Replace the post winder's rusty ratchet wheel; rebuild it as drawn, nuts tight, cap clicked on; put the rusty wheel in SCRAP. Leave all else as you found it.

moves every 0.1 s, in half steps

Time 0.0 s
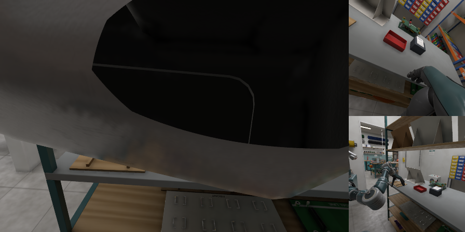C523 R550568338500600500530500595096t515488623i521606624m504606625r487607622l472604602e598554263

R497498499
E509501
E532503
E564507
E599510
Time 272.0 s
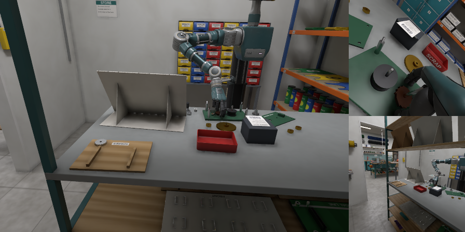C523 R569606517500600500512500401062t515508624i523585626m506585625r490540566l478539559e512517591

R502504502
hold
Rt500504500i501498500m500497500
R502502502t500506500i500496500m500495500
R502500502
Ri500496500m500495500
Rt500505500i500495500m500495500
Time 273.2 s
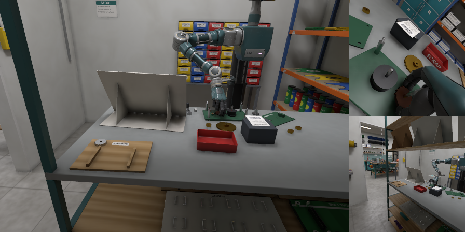C523 R569606516500600500512500401044t515515625i524576626m506572625r490540566l478539559e512517591

Rt500499500i500494500m500500501
Ri500494500m500501500
Ri500494500
Ri500493500
Rt500505499i500497499m500497499
Rt501511499i499496499m500495499r500500498l501501498
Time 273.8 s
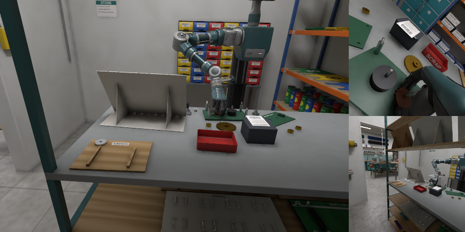C523 R569606516500600500512500401041t515515624i524571626m506571625r490540566l478539559e512517591

R502496506t501515498i499494498m500493498r500500497
R502488504i499493498l501501497
R502480502i499491498m500493498r500500497
R502472502r500500497l500500498
R502470502l500500498
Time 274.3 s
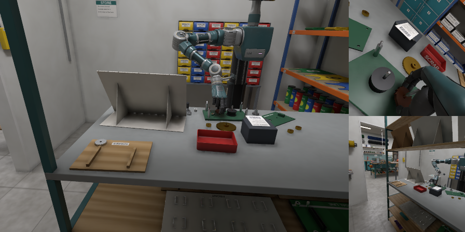C523 R569602516500600500512500401039t515517624i524571626m506571625r490540561l479540556e512516593

R502470504r500500497l500500498
R502470504
R502468502r500501497l500501498
R502468502
R504470502
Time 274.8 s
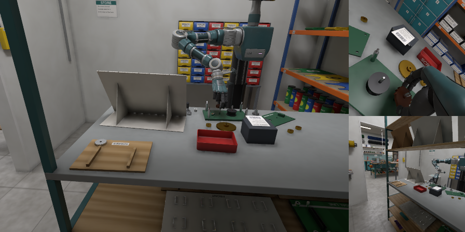C523 R569594516500600500512500401039t515517624i524571626m506571625r490541558l478541553e511515595

R504470502r500501499l500501498
R502470502
R502468504
R502470504r499501499
R502470502
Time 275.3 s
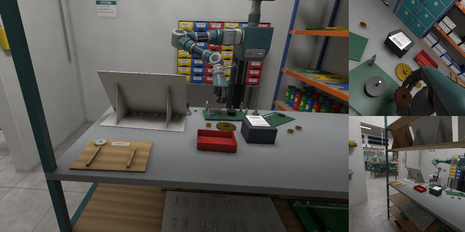C523 R569587517500600500512500401039t515517624i524570626m506571625r490542556l478542551e510513598

R502470502
R502470500
R498472496500502500500
R491476484500512500500
R483484471500526500500
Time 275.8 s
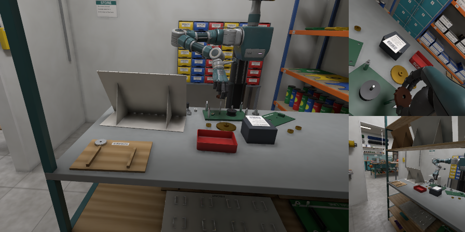C523 R567580514500600500507500400039t515516624i524570626m506570625r490542556l478542551e510512599

R474490457500538500500e508490464
R465496444500548500500e512490455
R453496432498558500500e519494443
R448498423498566502500e527498431
R444496417500570502500e534496424
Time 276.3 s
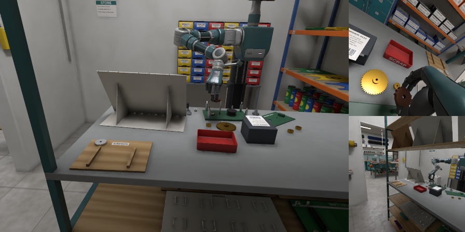C523 R556580497500600500458500409039t515516624i524570626m506570625r490542556l478542551e514510585

R444496415500572502500e542498418
R444496417498572502500e548502416
R446498417498572502500e556504417
R446502421500570500500e568508413
R451508428500566500500
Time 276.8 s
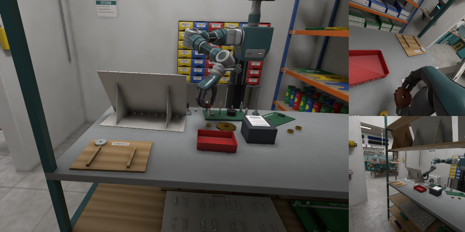C523 R541580475500600501412501452039t515516624i524570626m506570625r490542556l478542551e528511564

R463530446498550502500
R476554465498530502500
R487572485500514502500
R496576498
R500568504
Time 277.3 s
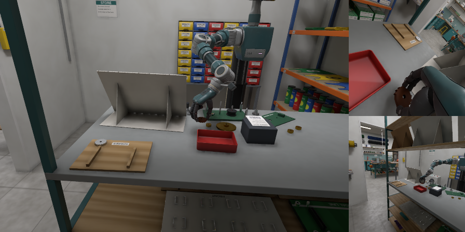C523 R536596468500600501404500471039t515516624i524570626m506570625r490542556l478542551e540519553

R502552504
R502534502
R502520502
R502508502
hold
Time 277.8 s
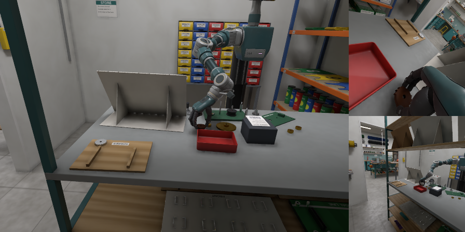C523 R536604468500600500404500471039t515516624i524570626m506570625r490542556l478542551e542523552

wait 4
R502496504
hold
hold
hold
R502502502
R502508502
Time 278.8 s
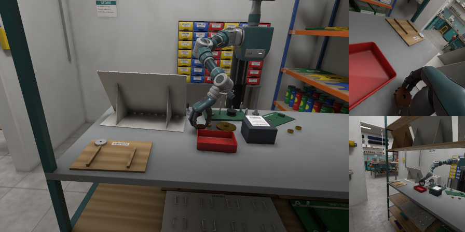C523 R536604468500600500404500471039t515516624i524570626m506570625r490542556l478542551e542524552

R502518504
R502522504
R502518504
R502512502t500510499i499495499m500495499r500501500
Rt500503500i500498500m500498500r500501500
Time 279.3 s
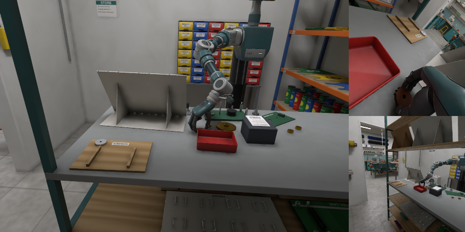C523 R536609468500600500404500471039t515516624i524570626m506570625r490543556l478542551e544526551

Rt500499500i500501500m500501500r500499500
Rt500499500i500501500r500499500
Rt500499500i500502500m500502500
Rt500498500i500503500m500503500
Rt500495500i500507500m500507500r500500501l500499501
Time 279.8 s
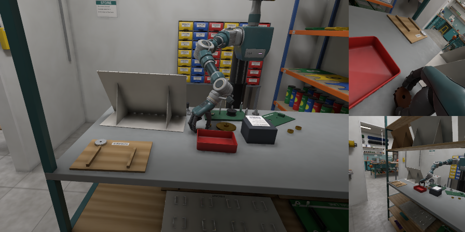C523 R536609468500600500404500471045t515513625i524574626m507574625r490542556l478542551e544526551

Rt500491500i500513500m500512500r500498503
Rt500494500r500499506l501498505
Rt500498500m500507500l501499503
Rt500501500r500500503l501499505
Rr500500502l500499504
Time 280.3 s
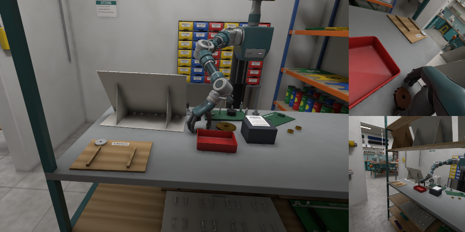C523 R536609468500600500404500471063t515507625i524586626m507585625r490540562l479539556e544526551

Rt500501500r500500502l500499504
Rr500500502
Rr500500502
R502496502r500500502
R502488502
R502474502
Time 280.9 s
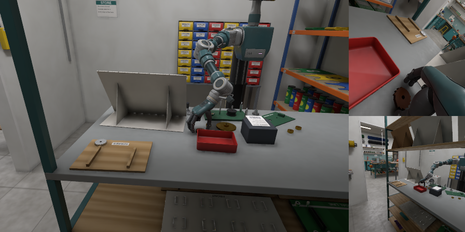C523 R536608468500600500404500471063t515508625i524586626m507585625r490540566l478539559e544526551

R502454504
R504434502
R504420502
R504414504
R505412512
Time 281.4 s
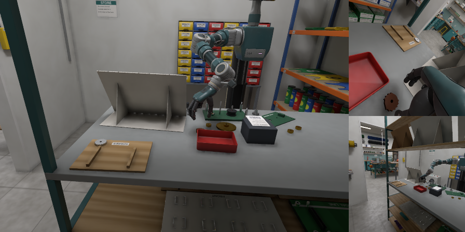C523 R536589468500600500404500471063t515508625i524586626m507585625r490540566l478539559e539518553

R509416522500496500500
R516432541500478500500
R525450559500460500500
R532470580500446500500
R538486592502438500500
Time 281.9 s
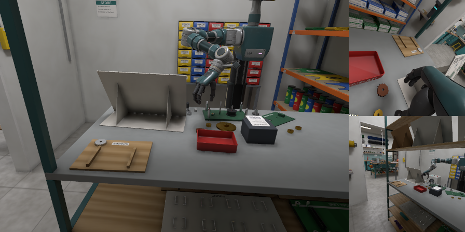C523 R542576482499600499418499443063t515508625i524586626m507586625r490540566l478539559e525510567

R539498600502436500500
R541500600502436498500
R543500600502436498500
R541500600500438500500
R541502600500438500500
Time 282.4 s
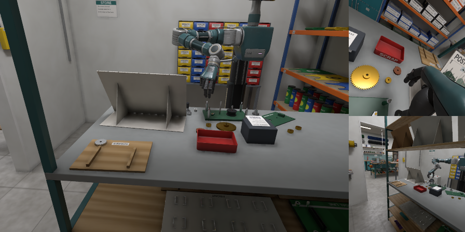C523 R552576508499600499461499408063t515508625i524586626m507586625r490540566l478539559e511510593

R541502600502436500500
R541500600502436498500
R539500598502438498500
R534500588500446498500e497508594
R531502572500454500500e502510578
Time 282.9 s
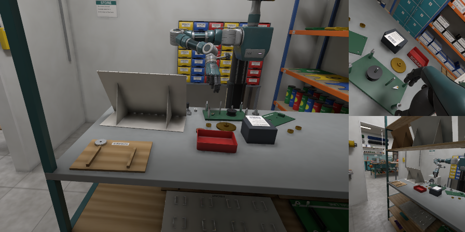C523 R561576532499600499513499401063t515508625i524586626m507586625r490540566l478539559e507512620

R522502551500468500500
R515500531502480500500
R507502514502490498500
R504500504
hold
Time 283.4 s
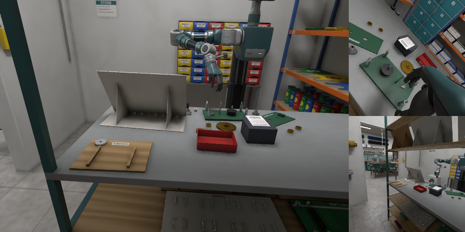C523 R563576538500600500527500404063t515508625i524586626m507586625r490540566l478539559e508513627

hold
hold
hold
R502502500
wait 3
B500499500
B499497500
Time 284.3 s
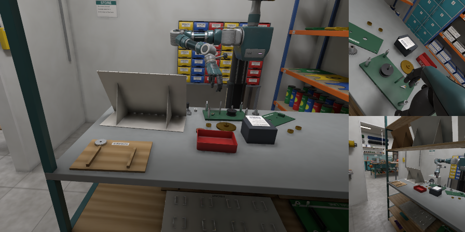C523 R563576538500600500527500404063t515508625i524586626m507586625r490540566l478539559e508513627

B498493501
B497489502
B497485503
B496482503
B495478503
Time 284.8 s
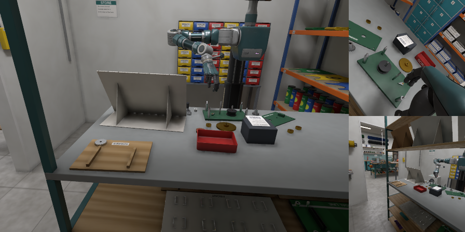C523 R558576538500600500527500404063t515508625i524586626m507586625r490540566l478539559e502513627

B494475503
B493472504
B492469505
B492465505
B491463506
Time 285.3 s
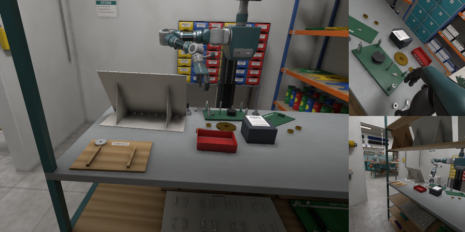C523 R544576540500600500529500404063t515508625i524586626m507586625r490540566l478539559e486513628

B491460506
B490458507
B489455506
B489454507
B489452507
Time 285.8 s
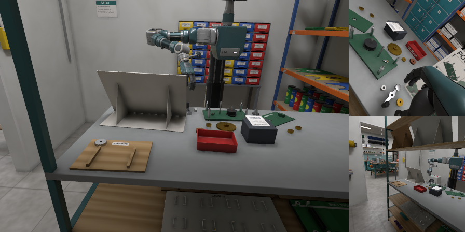C523 R523576542500600500531500405063t515508625i524586626m507586625r490540566l478539559e464513629

B488450508
B487448508
B487448508
B488447508
B488446508
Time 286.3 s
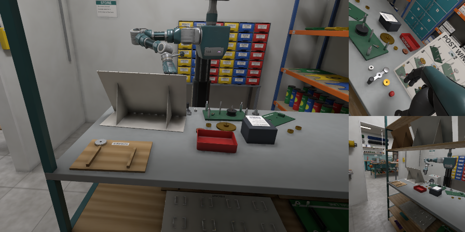C523 R499576544500600500534500406063t515508625i524586626m507586625r490540566l478539559e437513629

B488446508
B487446508
B487447508
B487447508
B488448508
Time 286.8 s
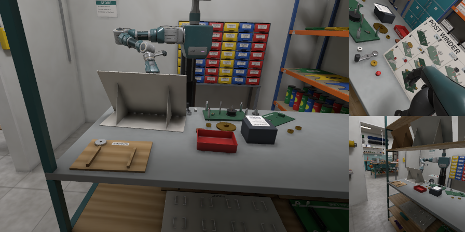C523 R473576545500600500536500407063t515508625i524586626m507586625r490540566l478539559e409513628

B488448508
B488449508
B488451507
B489453507
B489455507
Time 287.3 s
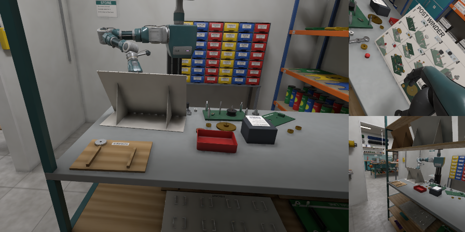C523 R449576545500600500539500408063t515508625i524586626m507586625r490540566l478539559e383513626

B490457507
B490460506
B491462505
B492465505
B493468505
